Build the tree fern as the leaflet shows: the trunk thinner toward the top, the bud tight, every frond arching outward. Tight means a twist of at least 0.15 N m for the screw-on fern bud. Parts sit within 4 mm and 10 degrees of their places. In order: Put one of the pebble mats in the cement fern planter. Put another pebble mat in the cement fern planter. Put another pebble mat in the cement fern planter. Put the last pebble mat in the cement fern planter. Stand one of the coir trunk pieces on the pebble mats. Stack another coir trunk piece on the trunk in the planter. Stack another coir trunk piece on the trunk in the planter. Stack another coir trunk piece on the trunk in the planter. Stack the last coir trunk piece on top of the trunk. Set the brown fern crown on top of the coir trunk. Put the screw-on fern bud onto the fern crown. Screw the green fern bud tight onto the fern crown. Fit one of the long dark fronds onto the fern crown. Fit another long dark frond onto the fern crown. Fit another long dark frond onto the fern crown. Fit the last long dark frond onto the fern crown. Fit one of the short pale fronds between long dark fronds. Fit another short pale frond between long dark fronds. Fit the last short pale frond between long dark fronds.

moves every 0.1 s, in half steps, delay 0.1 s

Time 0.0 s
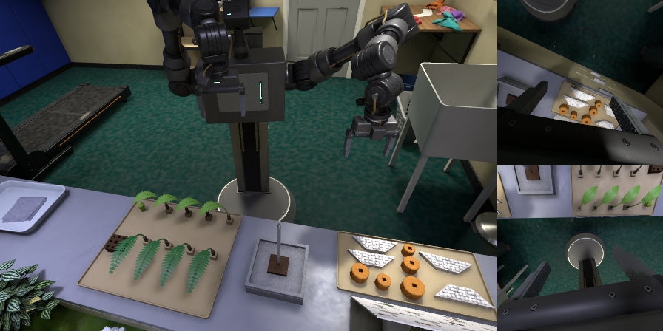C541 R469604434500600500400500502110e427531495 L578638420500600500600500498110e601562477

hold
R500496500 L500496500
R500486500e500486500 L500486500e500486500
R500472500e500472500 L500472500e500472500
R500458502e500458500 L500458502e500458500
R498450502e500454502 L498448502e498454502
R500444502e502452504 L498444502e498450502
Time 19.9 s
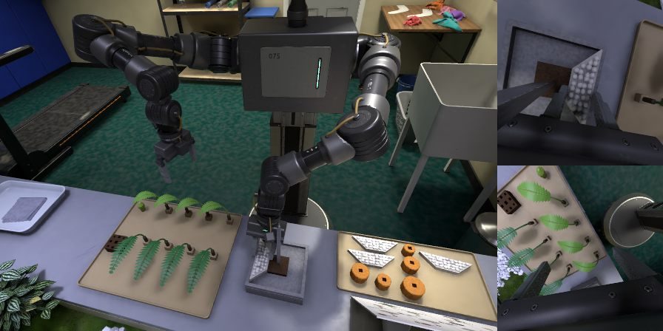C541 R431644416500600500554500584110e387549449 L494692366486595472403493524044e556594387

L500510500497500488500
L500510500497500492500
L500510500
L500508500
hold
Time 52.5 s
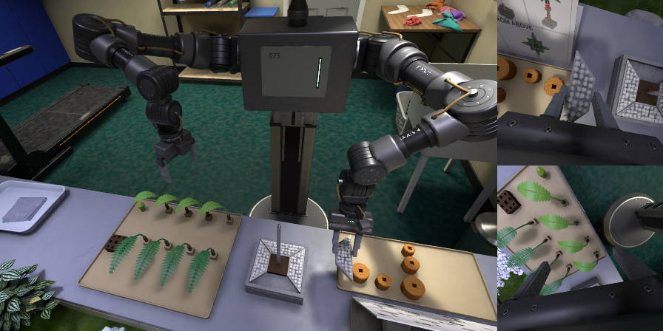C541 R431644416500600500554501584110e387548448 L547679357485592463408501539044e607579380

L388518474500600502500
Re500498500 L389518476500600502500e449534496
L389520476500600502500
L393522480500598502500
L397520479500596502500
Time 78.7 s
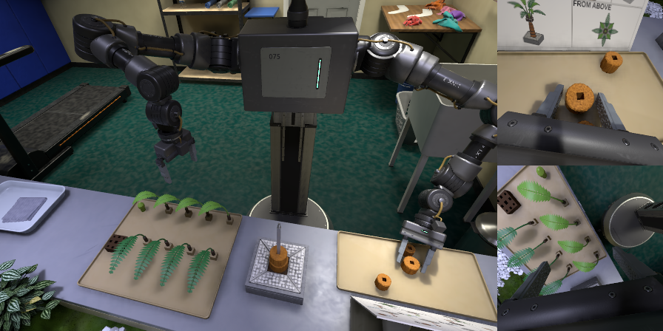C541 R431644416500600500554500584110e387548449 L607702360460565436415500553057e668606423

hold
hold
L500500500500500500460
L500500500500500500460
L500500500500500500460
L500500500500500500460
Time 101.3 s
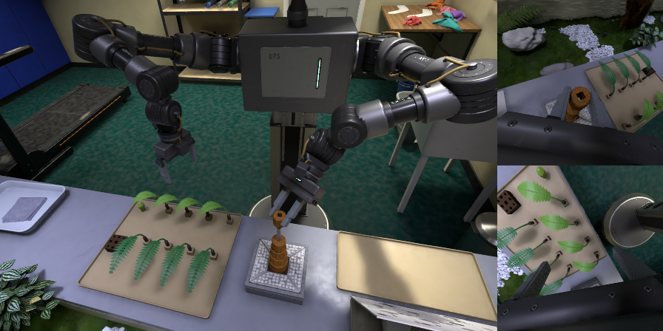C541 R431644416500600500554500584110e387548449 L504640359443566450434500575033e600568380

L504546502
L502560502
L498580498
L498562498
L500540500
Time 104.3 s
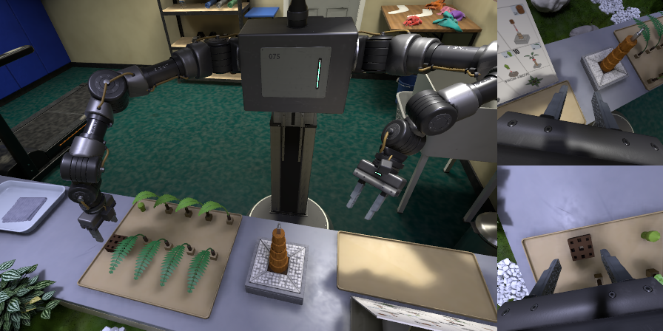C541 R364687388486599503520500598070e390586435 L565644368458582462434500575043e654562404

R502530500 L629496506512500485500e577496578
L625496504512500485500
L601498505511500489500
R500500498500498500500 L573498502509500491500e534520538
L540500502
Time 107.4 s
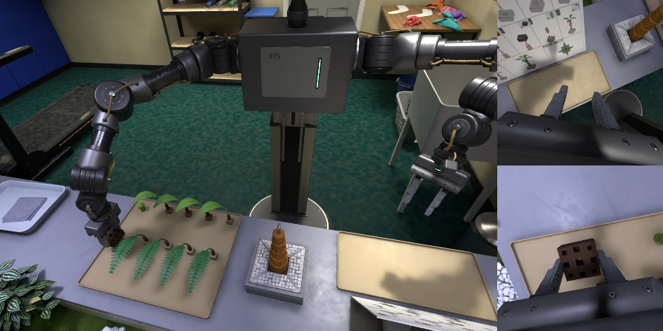C541 R364690388486599502520501598058e389587435 L596643370468591472434500575043e669565420

R561408489
R585430485
R604450480
R612462478502502500500
R614466477
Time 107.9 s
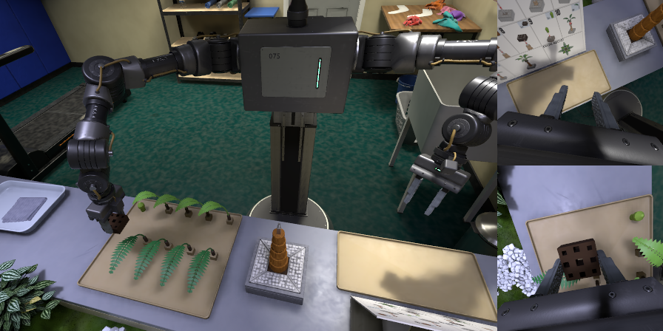C541 R382669384486599502520501598058e389571436 L596643370468591472434500575043e669565420

R612468480
R612468480
R614470479
R612470480
R612470480e557468453
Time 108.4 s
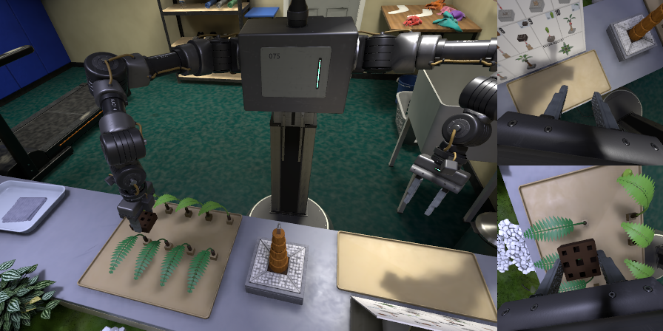C541 R410661379486599503521500598058e399567426 L596643370468591472434500575043e669565420

R612468480500502500500e565460453
R614468479e573460452
R614468479e576464455
R612468478e580462459
R610468478e578470463
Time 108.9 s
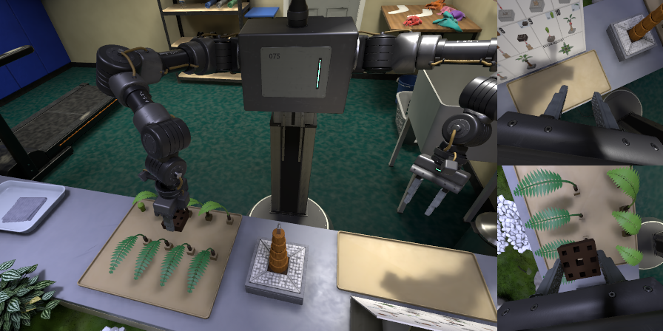C541 R438653374486599503522501598058e417557415 L596643370468591472434500575043e669565420

R612468478e581478465
R612470480e589474468
R612468480e598466473
R612468480498502500500e598470477
R612468480
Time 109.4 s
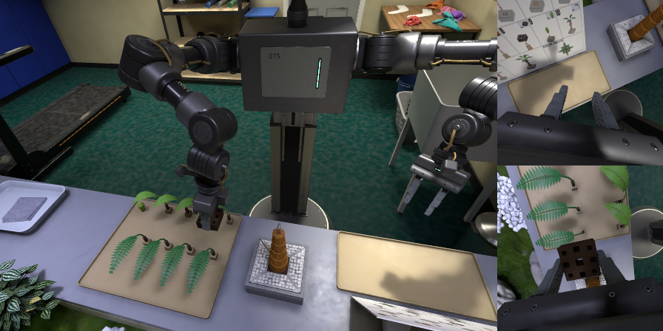C541 R462647369486599503522500598058e435552408 L596643370468591472434500575043e669565420

R610468480
R604470480e604478493
R583476485e588478498
R559482489e564486501
R532490495
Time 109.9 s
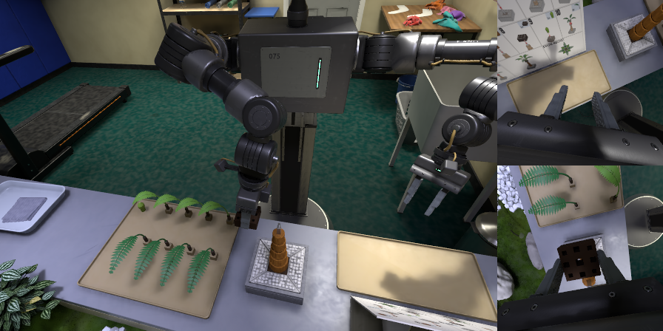C541 R489639364485599502523501597058e461547405 L596643370468591472434500575043e669565420

hold
hold
hold
hold
R526500495
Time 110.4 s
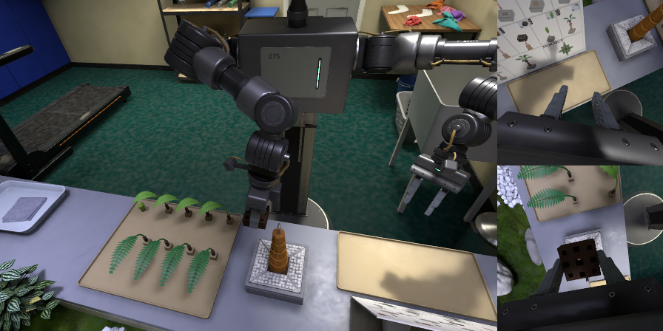C541 R492638364486599502523501597058e463547405 L596643370468591472434500575043e669565420

R551500490
R571504486502500500500
R571508484
R547518489
R520530496
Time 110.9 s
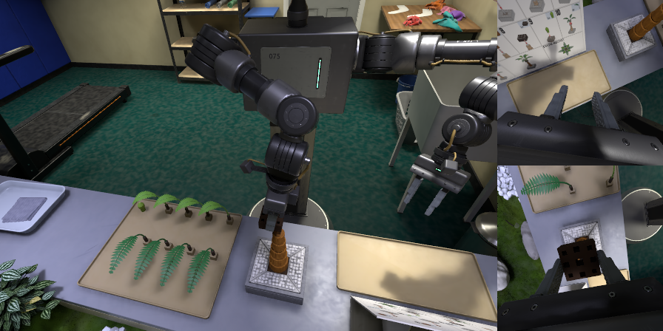C541 R504639362486599503523500597058e475550405 L596643370468591472434500575043e669565420

R500538500
R494540501
R498538500
R498532500
R498520500
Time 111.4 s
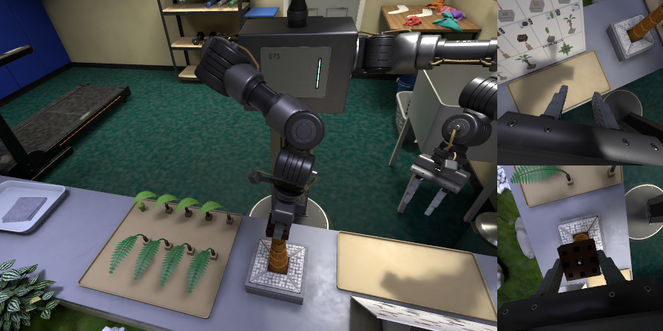C541 R506648361486599503523500597058e478557403 L596643370468591472434500575043e669565421

R498506500
hold
hold
hold
R498502500500500500510
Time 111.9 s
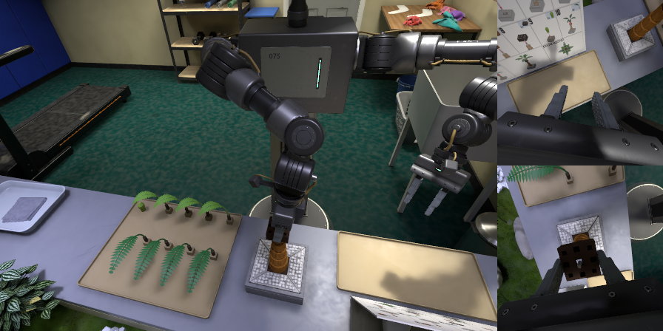C541 R506650361486599503523500597058e478558403 L596643370468591472434500575043e669565421

R498502500500500500508
hold
hold
R500486500
R500462500
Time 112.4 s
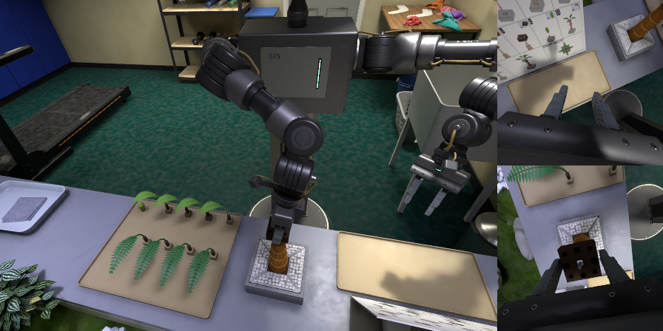C541 R506650361486599503523500597066e478558403 L596643370468591472434500575043e669565420

R492438505500502500500
R479420512500506500500
R454432525500510498500
R424464541500518496500
R401498551500522496500e373470512
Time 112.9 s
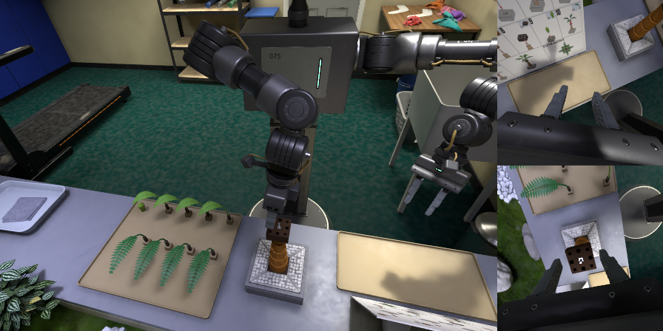C541 R498635365487599503529501596066e466546405 L597643370468590472434500575043e669565421

R389514554500524496500e373476518
R391514556500524498500e380484523
R396514558500524498500e380496527
R396514558500526498500e381502533
R395516556500526496500
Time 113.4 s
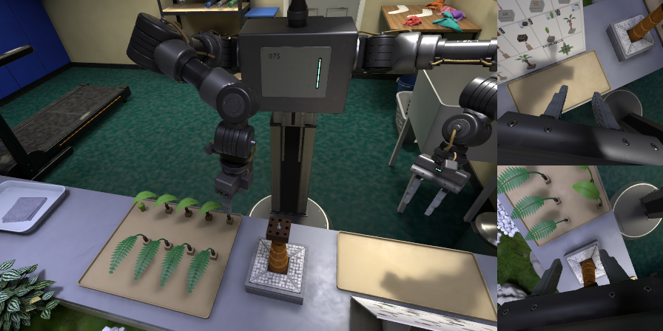C541 R472639379490599504549501587066e435543411 L597643370468590472434500575043e669565421

R395516556500524496500
R393516556500524498500
R393514556500524498500
R395514556498524498500
R395514556498524498500
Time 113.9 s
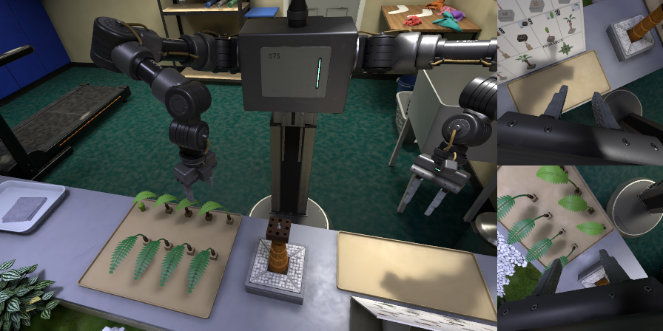C541 R446643392494600504566500575066e408547425 L596643370468591472434500575043e669565421

R393516556498524498500
R393516554498524498500
R391516556498524498500
R395514556498524498500
R393514556498524498500
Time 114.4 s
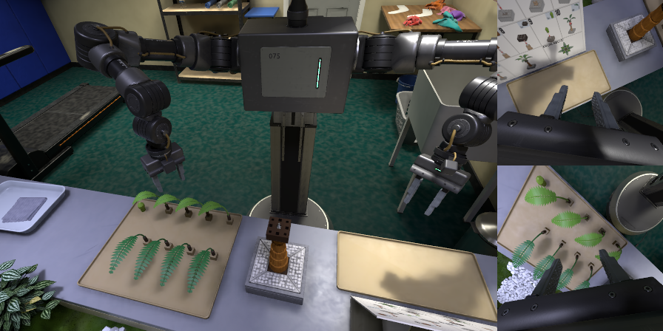C541 R420646406497600503580500560066e386553447 L596643370468591472434500575043e669565421

R395514554498524500500
R393516554498524500500e450530598
R393516554498524500500
R395514556498524498500
R397520556498524498500
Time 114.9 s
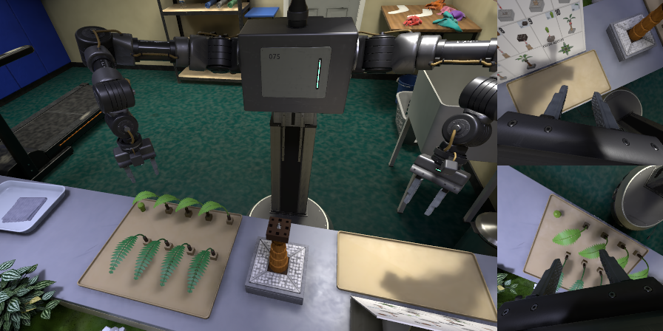C541 R394650419499600501590500543066e373562471 L596643370468591472434500575043e669565421

R399530551498524500500
R412550544498520500500
R435572533498516502500
R460592520500510502500e493546513
R481602508e497548492 Le500496500
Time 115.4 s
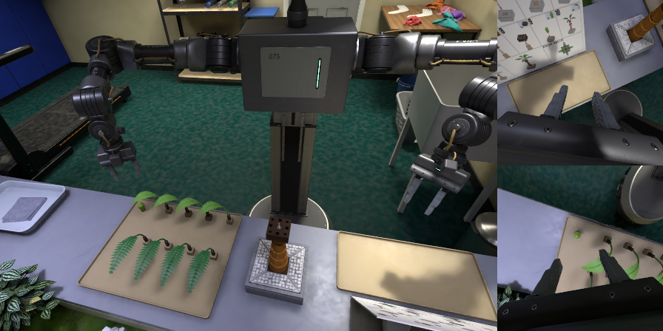C541 R375664429500600500596500528066e369574485 L596642370468591472434500575043e669565421

R494606503e500548482 Le500496500
R500606498e503544474
R502596498498500500500
R502576498
R504546498
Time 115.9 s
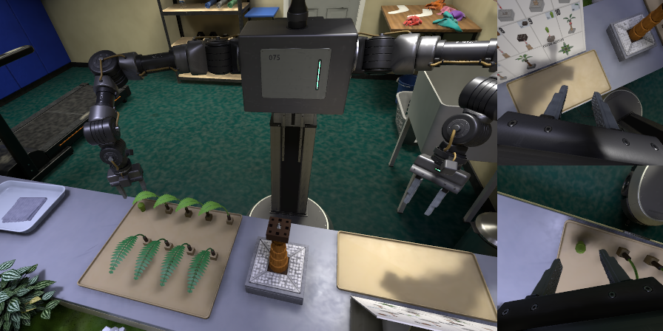C541 R374688429500600501596500528066e370583479 L596643370468591472434500575043e669565421

hold
hold
hold
hold
R500516498500500500472
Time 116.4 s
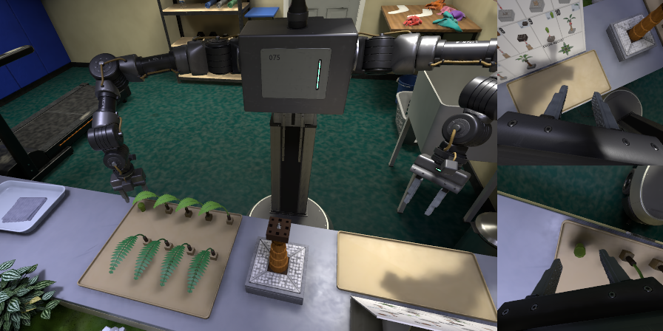C541 R374690429499600500596500528066e370584478 L596643370468591472434500575043e669565421

R500532496
R500544496e506524481
R500546498
R500544500
R500534500
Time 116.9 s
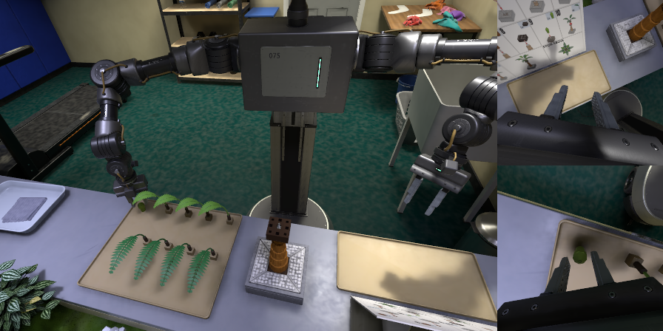C541 R374699429500600501596500528038e371588475 L596643370468591472434500575043e669564420

R500518500
hold
R500500500
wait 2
R500500500500500500462
hold
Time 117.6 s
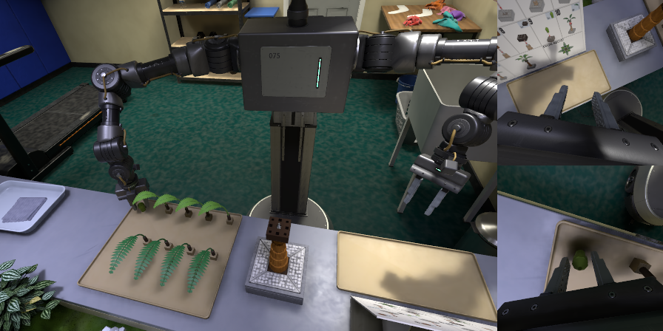C541 R374702429499600500596500528038e372590473 L596643370468591472434500575043e669564420

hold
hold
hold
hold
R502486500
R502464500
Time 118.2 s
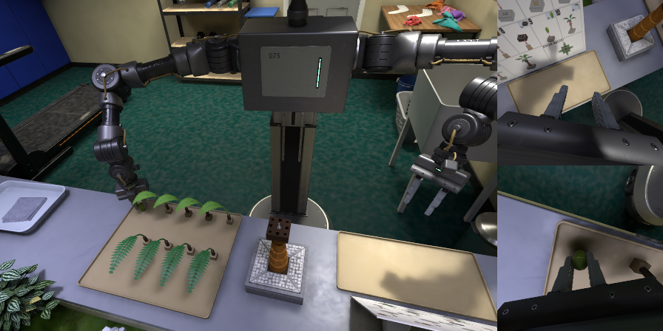C541 R374702429499600500596500528023e372590473 L596643370468591472434500575043e669564420

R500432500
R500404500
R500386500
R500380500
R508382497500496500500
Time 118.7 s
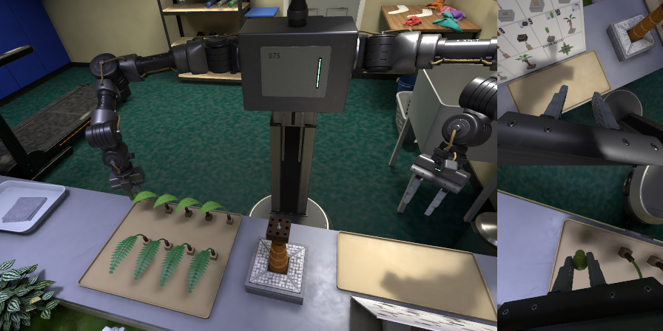C541 R374682429499600499596501528024e369582482 L596643370468591472434500575043e669564420

R519382490500490500500
R542396477502480500500
R569420464502468500500e507458455 Le498500500
R591444452502456500500e513446432
R601462445502450500500e519446417
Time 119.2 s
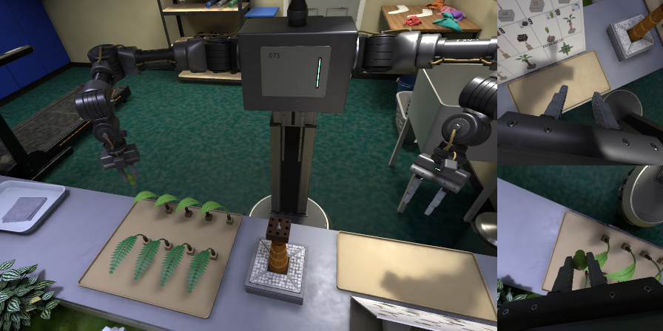C541 R384658424499600499590501543023e370573478 L596643370468591472434500575043e669564421

R607474444502448500500e528452404
R607480446502448500500e535450402
R607478446500448498500e544452403
R607478444500450498500e548462404
R609476444500448498500
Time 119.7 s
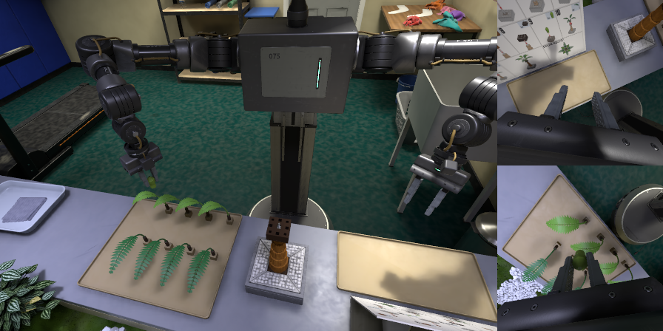C541 R409652410499600500564501577023e379562455 L596643370468591472434500575043e669564420

R608478444500448500500
R607480444500448500500
R607478444500450500500
R605478444500450498500e576472419
R607478444500448498500e582472423
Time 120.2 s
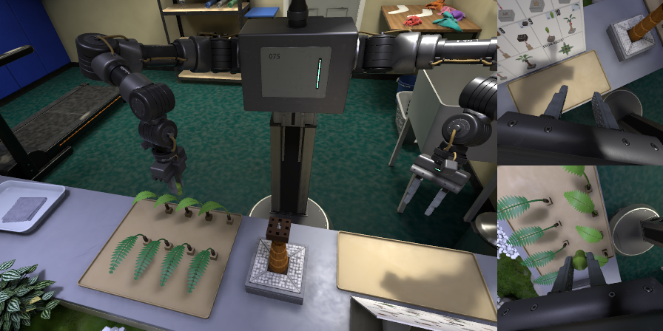C541 R436646396499600500525500597023e396555433 L596643370468591472434500575043e669564420

R607478444500448500500e585474428
R605478446498450500500e589478434
R605478446498450500500
R607478444500448500500
R607478444500448500500
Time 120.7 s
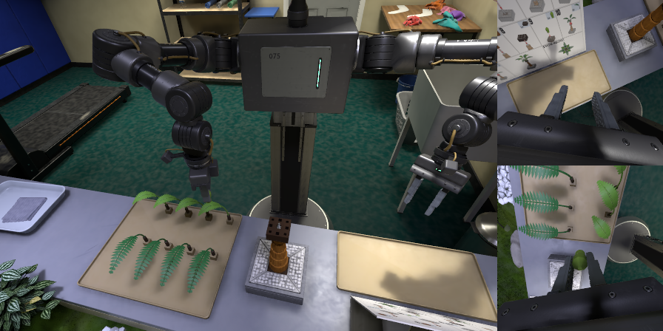C541 R462641383499600499481501598023e419550416 L596643370468591472434500575043e669564420

R607478444500448498500
R607478444498450498500
R605480446498450500500
R605480446498450500500
R605478446500450500500
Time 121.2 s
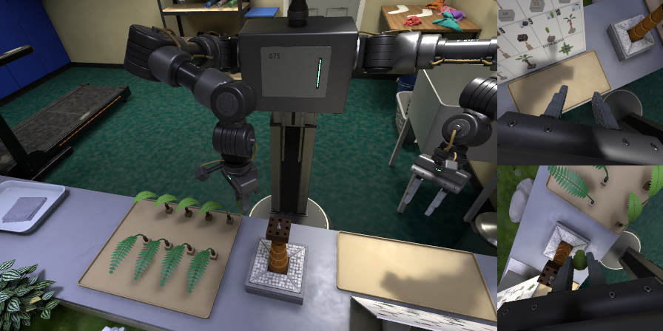C541 R488636369500600499441501581023e446547407 L596643370468591472434500575043e669564420

R591480452500456500500
R570484464498466500500
R542492477498478498500
R517496490
hold
